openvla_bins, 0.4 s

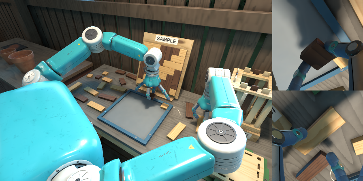R 303 123 692, 4 80 60, -92 -21 34, 43, tips 0 -28 123, 96 0 108, 0 28 123, -96 0 108. L 80 23 812, 3 79 61, 46 -55 70, 32, tips 0 22 124, 88 0 115, 0 -23 123, -90 0 113. Base. Camera 588, -4 -80 -60

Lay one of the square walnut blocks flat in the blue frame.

128 128 128 128 128 128 86 128 128 128 128 128 128 128 128 128 128 128 128 147 149 125 128 147 143 35 128 128 128 128 128 128 128 128 128 129 128 129 128 128 128
